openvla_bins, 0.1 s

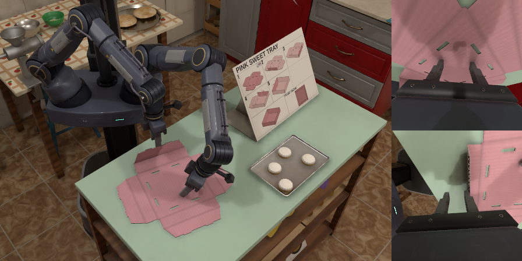R -142 36 1401, -1 72 69, 43 63 -65, 34. L -30 186 1316, -44 54 72, -33 65 -68, 60. Base. Camera 1064, 1 -72 -69

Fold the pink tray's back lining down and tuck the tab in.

132 134 121 128 128 128 79 128 128 128 128 128 128 139 128 128 128
